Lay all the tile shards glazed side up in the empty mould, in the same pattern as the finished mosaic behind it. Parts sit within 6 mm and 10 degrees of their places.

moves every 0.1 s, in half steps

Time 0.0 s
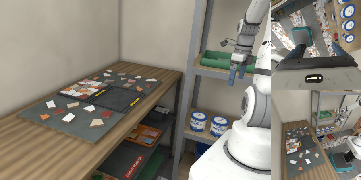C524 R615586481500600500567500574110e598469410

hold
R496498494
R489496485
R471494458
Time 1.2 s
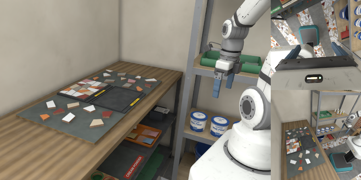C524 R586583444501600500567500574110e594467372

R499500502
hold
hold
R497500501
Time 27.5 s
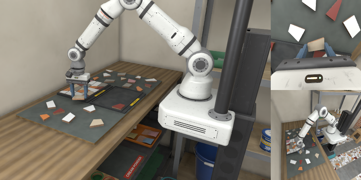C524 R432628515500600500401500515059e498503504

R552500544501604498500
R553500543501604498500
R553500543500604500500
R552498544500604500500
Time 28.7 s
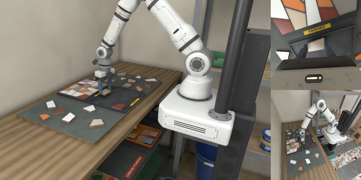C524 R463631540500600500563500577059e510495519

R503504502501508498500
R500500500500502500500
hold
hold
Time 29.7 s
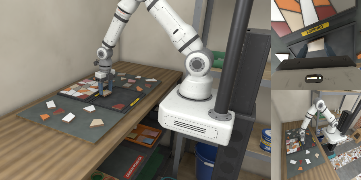C524 R463633541501600500566500575059e509496520

R500520500
R501516498
R501508498500500500510
R503502500500500500505
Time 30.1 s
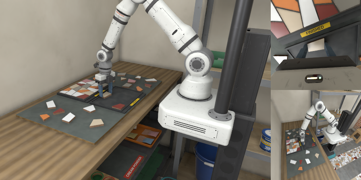C524 R463636541501600499566500575059e507498521

hold
R500500500
hold
hold
hold
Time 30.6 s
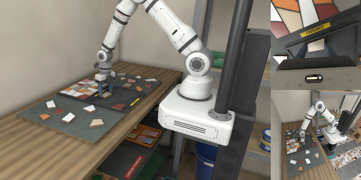C524 R463636541501600499566500575064e507498521

R500490500
R500480503
R502468514
R500464533500498503500
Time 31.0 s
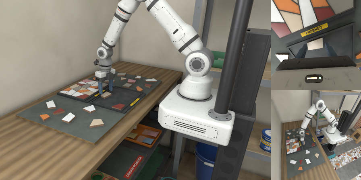C524 R463632542501600499566500575064e510496521

R498466566500494503500
R496474598502492501479
R496486618502490501500
R496496625502488504500
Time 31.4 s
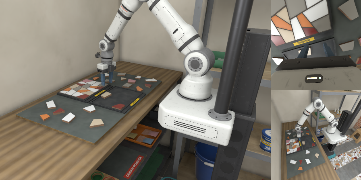C524 R462627564499600500561501579048e513496529

R496500628502488504500
R495500629503488502500
R493500628503490502500
R495500626503490502500
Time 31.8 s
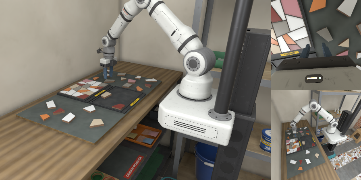C524 R461627591497600501555501584043e515505542

R496498628503490502500
R496500628503488502500
R495502629503488502500
R496504628503490502500
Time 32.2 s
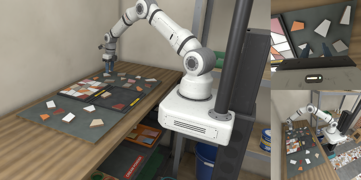C524 R460627618495600502547501588043e516518555

R495510626502490504500
R495516622502490504500
R495522606503490502500
R496524585503492502500
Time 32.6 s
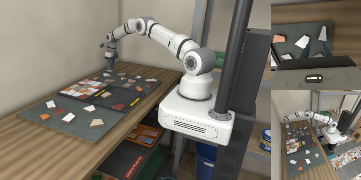C524 R459631642493600502540501591043e516541568

R497518553
R498512526
R497504510
hold
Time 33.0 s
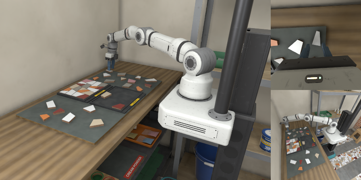C524 R459633647492600502540501592043e516555572

hold
hold
hold
R499510502
R499518502500498500500
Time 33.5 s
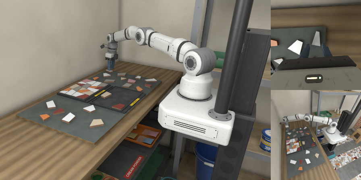C524 R459634647492600503540501592043e516556572

R499522502
R499516502
R500512500
R500504500502500501485
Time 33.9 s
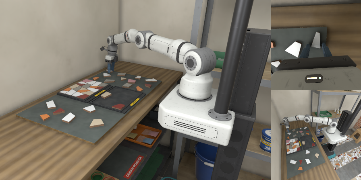C524 R458638647492600502539501592043e516560572

hold
hold
hold
R500500500500500500493
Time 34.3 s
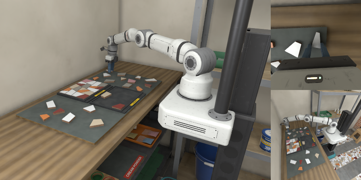C524 R458638647492600503539500592032e516559572

hold
R500498500
R500488500
R501474498498504499500
R502460484498516499500
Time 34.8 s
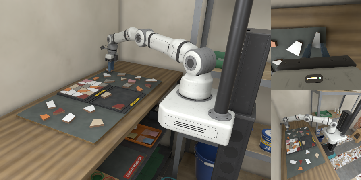C524 R458635647492600503541501591032e516557572

R504452465497532500500
R507452435496556499500
R511462413492580497500
R512478398492592497500
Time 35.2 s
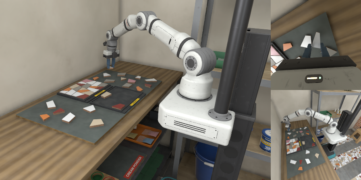C524 R460626633495600503577503563032e516534565

R513490394492598497500
R512498391494600495500
R511500393494600495500
R511500393495600496500
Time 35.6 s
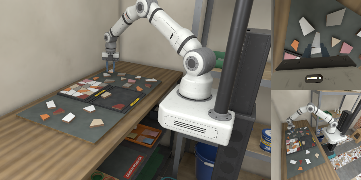C524 R462625610499600501600501496032e516516554

R513498394496600495500
R513500394498600493500
R513502394499600494500
R513504394501600496500
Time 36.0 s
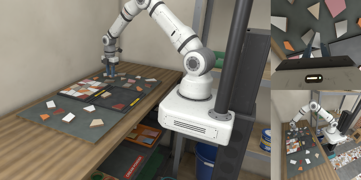C524 R465626588504600500572498431032e515505544

R513504394502600494500
R510510394502598494500
R508518400504594495500
R510522414504582495500
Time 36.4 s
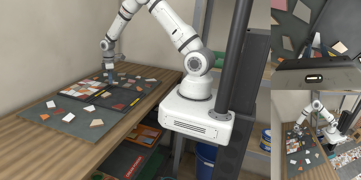C524 R467628569507600499519498402032e513499533

R509520432504566495500
R505516456502544497500
R503512477501522498500
R499506492500508500500
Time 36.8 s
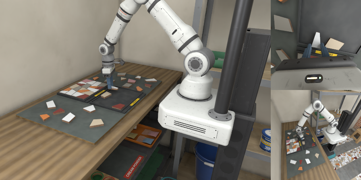C524 R468632558509600499484500401032e511499529

hold
hold
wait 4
R502504501
R502508501498502499500
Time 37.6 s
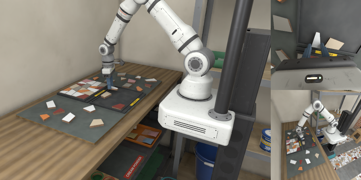C524 R468632558509600499484500401032e511499529

R500516500
R500520500500500500500
R500516500
hold
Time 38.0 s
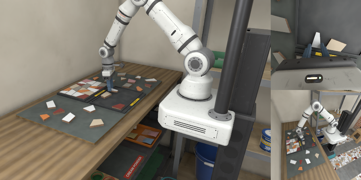C524 R468636558510600498483500401032e509501531

R500502500
hold
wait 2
R500498500500500500510
R500498500500500500505
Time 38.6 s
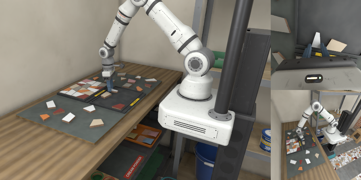C524 R468636558509600498484500401032e509502531

hold
hold
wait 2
R500494500
R499484502500498500500
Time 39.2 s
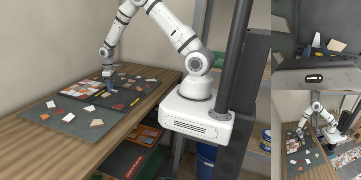C524 R468635558509600498484500401037e509501531

R494474511500492500500
R485470524499482502500
R468474549498462503500
R451480571496444505505
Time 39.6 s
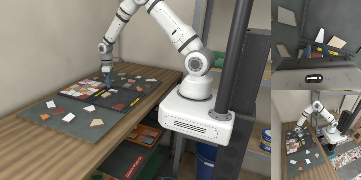C524 R466630562509600499493499400037e511501532

R442488586496432505500
R439496594496426505500
R437500596496424505500
R436504594498424506500
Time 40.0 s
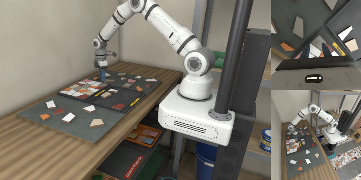C524 R452628583506600499548496412042e507511540

R437510593498426506500
R439514590500428507500
R448518579501436506500
R457520563501450506500
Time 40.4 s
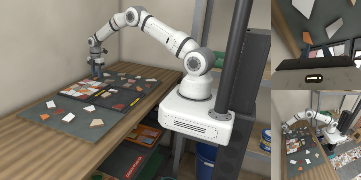C524 R439631601502600499585498447042e502529549

R473516539500468503500
R485512519502484501500
R495504506502494501500
hold
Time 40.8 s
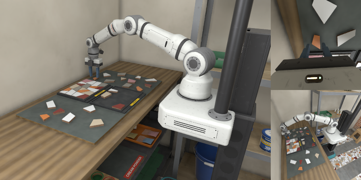C524 R435634607501600500592499461042e501538552

hold
hold
hold
R500506500
R502514501
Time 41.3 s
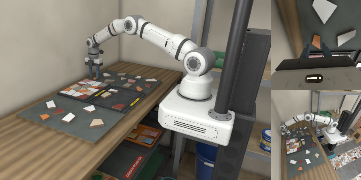C524 R435634607500600500592500461042e501538552

R502518501
R500514500
R501508498
R501504498500500500485
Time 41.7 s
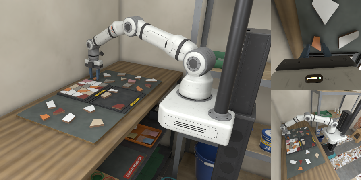C524 R435637607500600500592500461042e500540553

hold
hold
hold
R500498500
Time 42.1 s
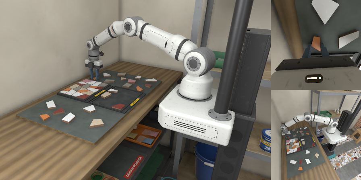C524 R435638607500600500592499461031e500540553

R500488500
R502476497500498500493
R514460485500488500504
R527452471500476500500
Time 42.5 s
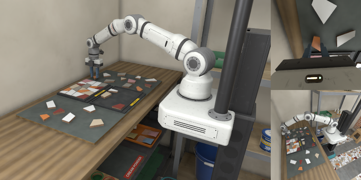C524 R436633606500600500594499465031e501535552

R548456446500456500500
R564468426500440500500
R575482414500430500500
R581492410498426499500
